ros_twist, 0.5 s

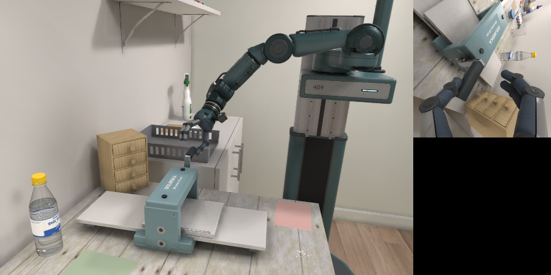R 366 -410 193, 74 -24 -63, 49 -45 75, 59, tips 0 -39 122, 10 35 123, -10 35 123. Camera 1230 -131 518, -92 -24 -32, -27 96 3

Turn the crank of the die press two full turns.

twist: {linear: {x: -0.007, y: 0.003, z: 0.010}, angular: {x: -0.01, y: 0.04, z: 0.00}}
gripper: {position: 0.060}
thumb: {thumb_x: 0.000, thumb_y: -0.006, thumb_z: 0.001}
index: {index_x: 0.000, index_y: 0.009, index_z: 0.000}
middle: {middle_x: 0.000, middle_y: 0.010, middle_z: 0.000}
